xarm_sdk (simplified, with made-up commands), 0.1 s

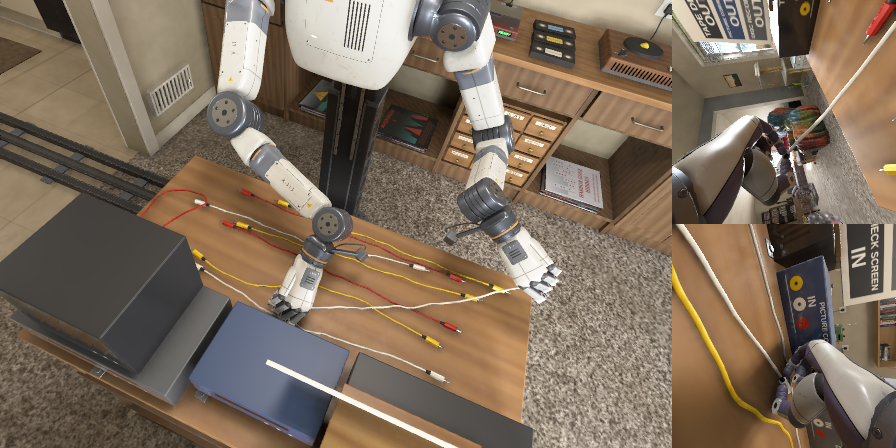R 582 84 800, 20 -52 -83, 93 37 -1, 5, tips 17 32 106, 18 62 108, 6 43 74, -10 41 66, -21 39 60. L 375 577 931, -21 82 -53, -95 -30 -10, 2, tips 18 -34 107, 19 -57 108, 7 -46 62, -10 -43 56, -22 -42 51. Camera 900 251 1572, -60 -15 -79, -36 93 10
right.set_servo_cartesian([582.4, 84.5, 800.1, -179.6, 33.8, 111.8])
right.set_gripper_position(45)
right.move_thumb(17.3, 32.4, 106.5)
right.move_index(17.9, 61.8, 107.6)
right.move_middle(5.8, 43.1, 74.4)
right.move_ring(-9.7, 40.5, 66.0)
right.move_little(-21.1, 38.8, 59.7)
left.set_servo_cartesian([374.9, 576.8, 931.2, -169.5, 57.5, -63.3])
left.set_gripper_position(15)
left.move_thumb(18.4, -34.5, 106.7)
left.move_index(19.2, -56.7, 108.3)
left.move_middle(6.5, -45.5, 62.1)
left.move_ring(-10.1, -43.1, 55.8)
left.move_little(-21.9, -41.8, 51.0)

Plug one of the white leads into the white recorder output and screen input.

right.set_servo_cartesian([582.4, 84.5, 799.1, -179.6, 33.8, 111.8])
right.set_gripper_position(12)
right.move_thumb(17.4, 34.3, 106.4)
right.move_index(17.9, 56.8, 107.6)
right.move_middle(6.2, 43.5, 73.9)
right.move_ring(-9.7, 40.6, 66.0)
right.move_little(-20.8, 38.7, 59.7)
left.set_servo_cartesian([375.3, 576.9, 931.1, -169.6, 57.5, -63.4])
left.set_gripper_position(3)
left.move_thumb(19.2, -42.4, 103.2)
left.move_index(20.3, -48.9, 103.7)
left.move_middle(6.6, -45.1, 62.5)
left.move_ring(-10.4, -42.6, 56.0)
left.move_little(-21.2, -41.0, 51.6)
